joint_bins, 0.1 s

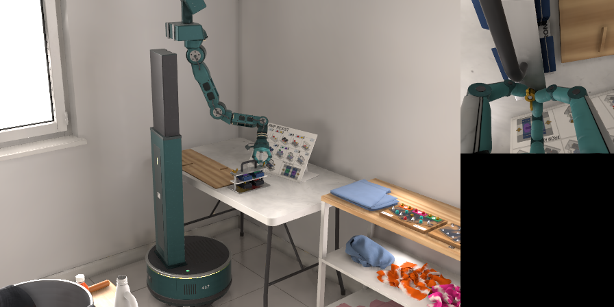R joints 29 14 67 -40 -85 -84, 371 -242 112, 0 0 -100, 51 86 1, 12, tips 0 -25 137, 5 3 135, -12 7 136. Torso joints 842. Base. Camera -1181 -3129 1288, 40 86 -32, 90 -43 0

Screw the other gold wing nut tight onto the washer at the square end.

128 127 130 127 131 124 29 128 128 128 129 129 128 128 128 128 128 128 128 128
